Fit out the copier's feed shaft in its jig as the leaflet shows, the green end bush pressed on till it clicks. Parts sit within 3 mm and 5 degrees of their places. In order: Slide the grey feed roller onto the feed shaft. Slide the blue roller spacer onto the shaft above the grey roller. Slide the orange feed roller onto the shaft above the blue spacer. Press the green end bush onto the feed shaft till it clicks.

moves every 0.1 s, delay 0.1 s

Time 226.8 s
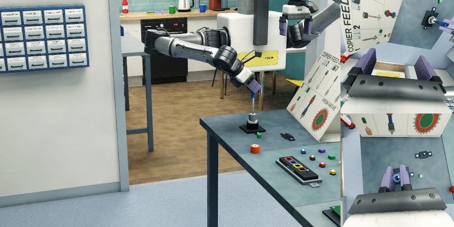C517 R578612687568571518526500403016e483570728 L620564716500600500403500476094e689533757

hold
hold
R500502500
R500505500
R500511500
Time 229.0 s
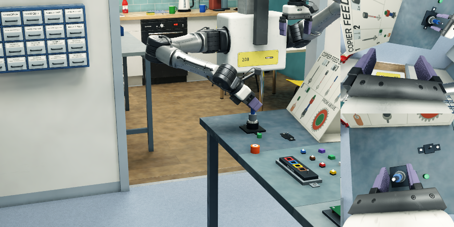C517 R578628687569571517525500403047e484577727 L620564716500600500403500476094e689533757

hold
R498499499
R493498498
R486495494
R477492489
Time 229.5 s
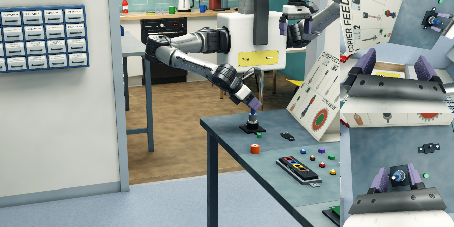C517 R577628686569571518525500403048e483577727 L620564716500600500403500476094e689533757

R471491479500502500500
R469492467500507500500
R474496457500513500500e501499499
R483500452500516500500e508497494
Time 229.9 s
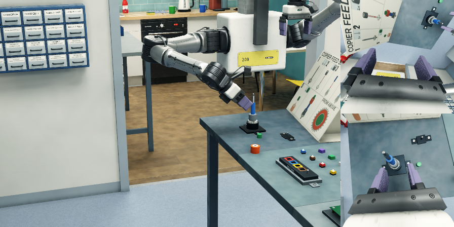C517 R566625678569571514521500402048e479577730 L620564716500600500403500476094e689533757

R493504450500518500500
R500507451500519500500
R505511453500520501500
R508512454500520501500
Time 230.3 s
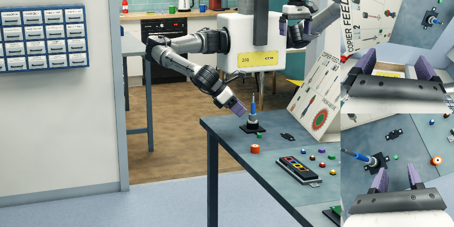C517 R561626658571570498496500400048e484577726 L620564716500600500403500476094e689533757

R512514454500519500500
R515517452499518500500e535507481
R517518455499515500500e539508480
R517517462499510500500
